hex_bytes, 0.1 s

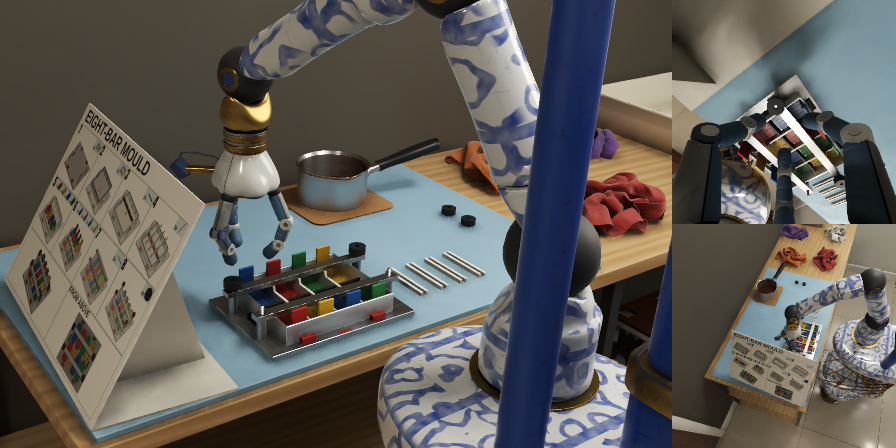R -105 582 1191, 0 100 1, 54 0 84, 48, tips 0 -32 146, 28 16 147, -27 17 147. Base. Camera 701, 2 41 91, 100 -4 0

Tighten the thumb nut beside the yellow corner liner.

7C98587E97E98005AEA8C800800800800800800800800800800800800
